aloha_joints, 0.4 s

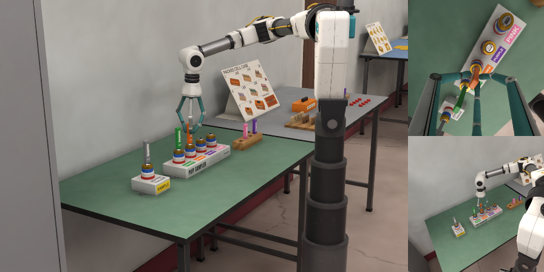R joints 74 61 -90 89 -99 73 55, 528 -325 155, 5 2 -100, -91 42 -4, 17, tips 0 -20 199, 7 9 198, -9 9 197. Torso joints 473. Base. Camera 181 1844 795, 13 -95 -29, -99 -13 -2
[1.291, 1.062, -1.574, 1.557, -1.725, 1.266, 0.952, 0.10, 0.000, -0.020, 0.199, 0.007, 0.009, 0.198, -0.009, 0.009, 0.197, 0.473, 0.000, 0.000, 0.000]

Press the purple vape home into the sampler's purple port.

[1.335, 1.083, -1.551, 1.591, -1.705, 1.329, 0.957, 0.27, 0.000, -0.032, 0.199, 0.025, 0.015, 0.199, -0.025, 0.015, 0.198, 0.473, 0.000, 0.000, 0.000]
